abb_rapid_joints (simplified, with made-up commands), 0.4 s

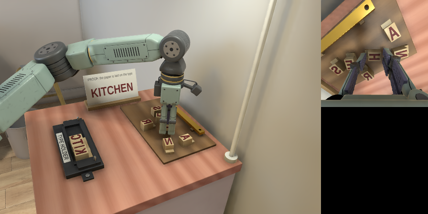R joints -43 106 77 85 74 104 -13, 766 -18 49, 0 0 -100, -55 -84 0, 42. Torso joints 554. Base. Camera 421 -553 495, 43 74 -52, 88 -48 6
MoveAbsJ [-43.0,106.3,77.3,85.3,74.1,103.6,-13.0], v10, fine, tool0;
g_MoveTo 41.8;
Set_torso [554.5];
Set_base [0.0,0.0,0.0];

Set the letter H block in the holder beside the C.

MoveAbsJ [-43.3,105.5,77.9,86.3,74.7,102.8,-13.3], v30, fine, tool0;
g_MoveTo 26.9;
Set_base [-0.2,-0.1,0.0];
